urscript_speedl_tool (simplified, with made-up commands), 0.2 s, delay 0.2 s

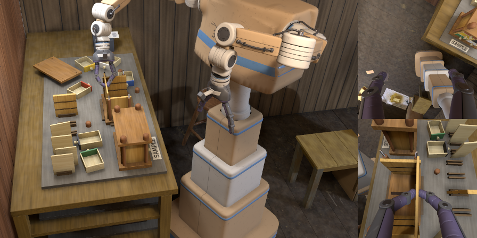R -270 1050 1595, 10 87 -49, -98 -1 -22, 0, tips 0 -9 145, 0 7 146. L 162 883 1154, 0 100 0, -66 0 75, 126, tips 0 75 146, 0 -74 147. Base. Camera 1205, 3 61 79, 100 -4 0

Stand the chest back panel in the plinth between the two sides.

right: speedl(in_tool([-0.015, 0.001, 0.027, 0.00, 0.00, 0.00]), a=5)
right: rq_move(255)
right: set_thumb([0.000, 0.000, 0.000])
right: set_index([0.000, 0.000, 0.000])
left: speedl(in_tool([0.000, 0.000, 0.000, 0.00, 0.00, 0.00]), a=5)
left: rq_move(0)
left: set_thumb([0.000, 0.000, 0.000])
left: set_index([0.000, 0.000, 0.000])
set_base([0.000, 0.000, 0.00])
